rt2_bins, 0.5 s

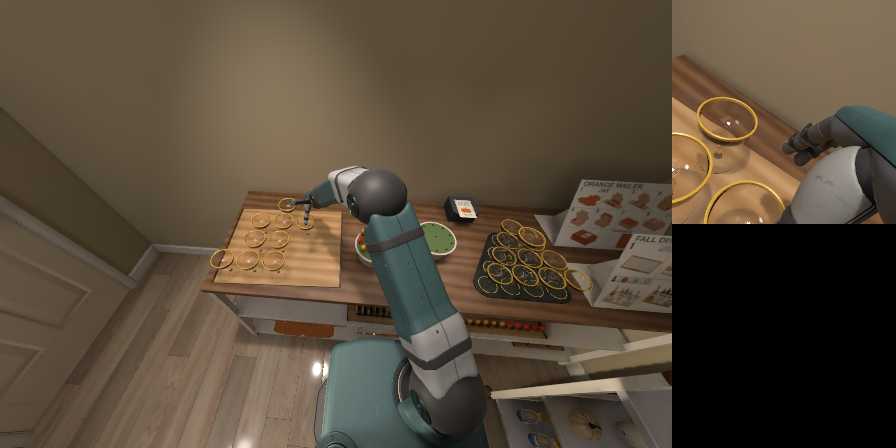R 638 367 168, -5 30 -95, 99 14 -1, 96, tips 15 -10 124, 22 104 125, 4 104 126. Base. Camera 16 181 858, 63 6 -77, 10 -100 0

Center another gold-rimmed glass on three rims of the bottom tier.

0 126 130 112 128 128 128 0 128 128 128 128 128 128 128 128 128 128 128 128
